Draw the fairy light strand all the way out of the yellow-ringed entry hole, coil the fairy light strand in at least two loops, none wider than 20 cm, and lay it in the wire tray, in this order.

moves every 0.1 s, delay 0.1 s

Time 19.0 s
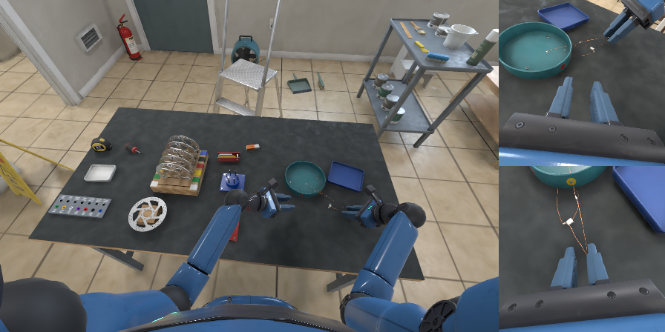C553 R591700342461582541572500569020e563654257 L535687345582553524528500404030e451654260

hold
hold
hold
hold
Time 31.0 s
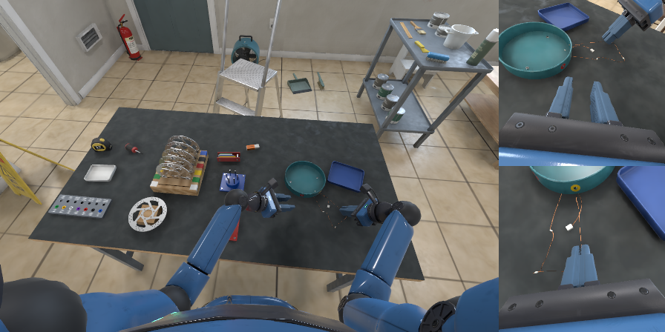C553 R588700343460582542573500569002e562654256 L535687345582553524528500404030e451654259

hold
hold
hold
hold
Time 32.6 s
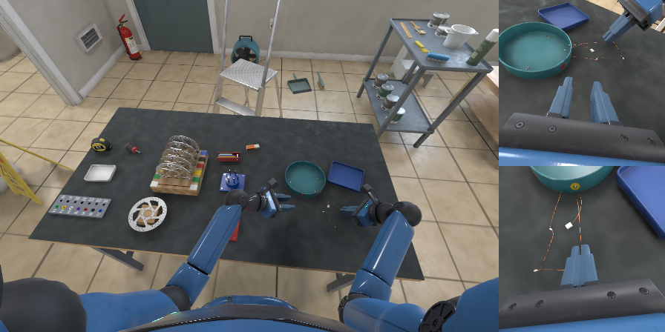C553 R588700343461582541572500569002e562654256 L535687345582553524528500404030e451654260

hold
hold
hold
hold
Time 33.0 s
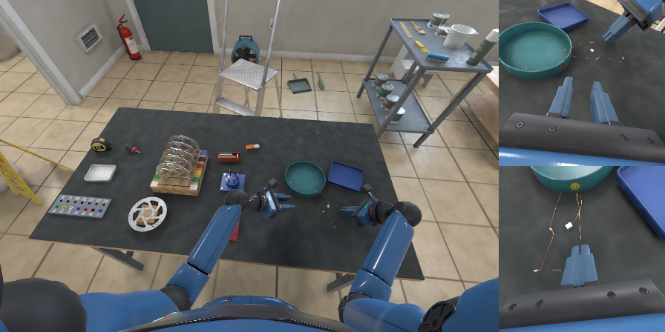C553 R588700343461582541572500569002e562654256 L535687345582553524528500404030e451654260

hold
hold
hold
hold
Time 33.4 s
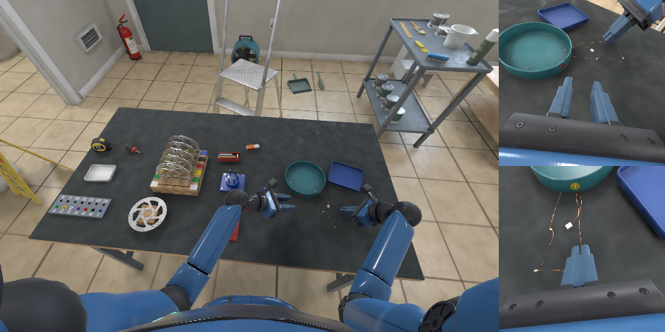C553 R588700343461582541572500569002e562654256 L535687345582553524528500404030e451654260

hold
hold
hold
hold
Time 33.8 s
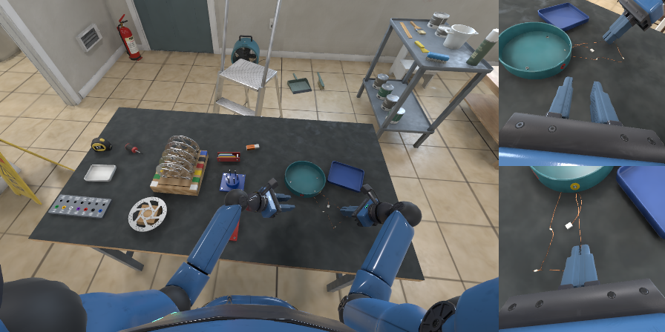C553 R588700343461582541572500569002e562654256 L535687345582553524528500404030e451654260

hold
hold
hold
hold
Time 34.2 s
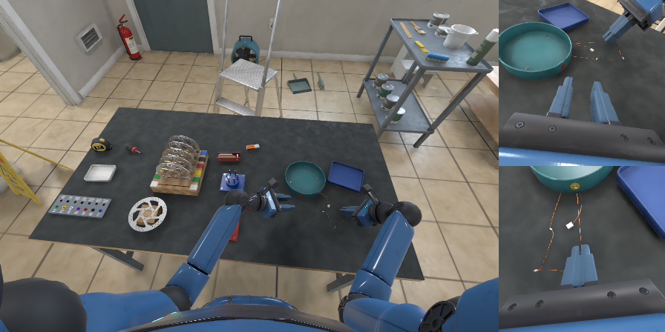C553 R588700343461582541572500569002e562654256 L535687345582553524528500404030e451654260

hold
hold
hold
hold
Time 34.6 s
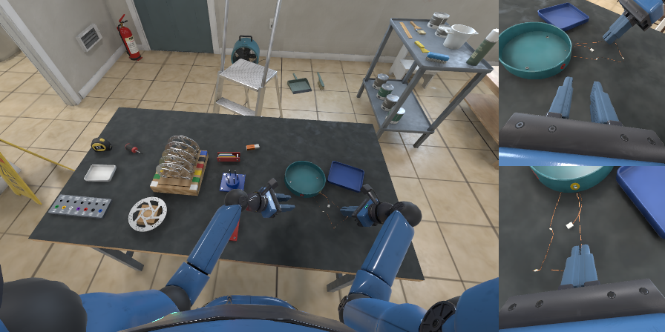C553 R588700343461582541572500569002e562654256 L535687345582553524528500404030e451654260

hold
hold
hold
hold
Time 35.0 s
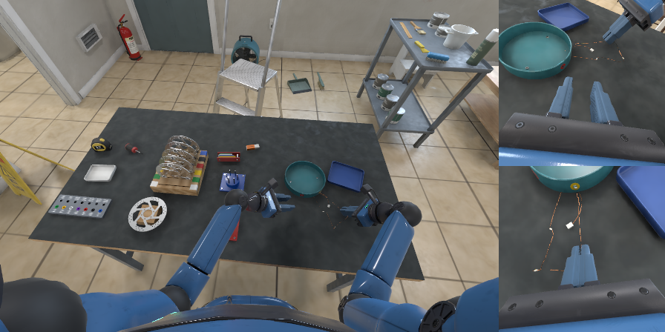C553 R588700343461582541572500569002e562654256 L535687345582553524528500404030e451654260

hold
hold
hold
hold
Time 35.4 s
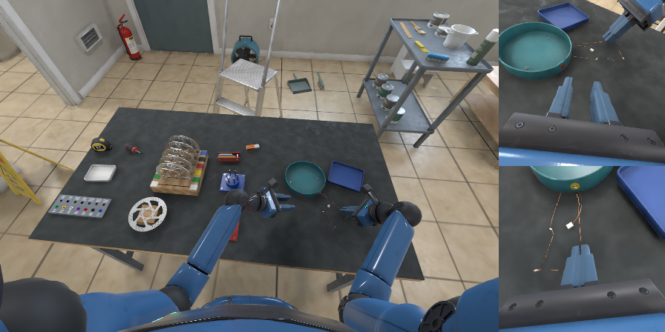C553 R588700343461582541572500569002e562654256 L535687345582553524528500404030e451654260

hold
hold
hold
hold
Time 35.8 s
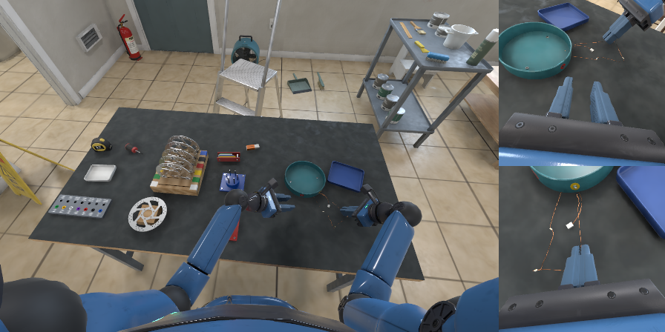C553 R588700343461582541572500569002e562654256 L535687345582553524528500404030e451654260

hold
hold
hold
hold
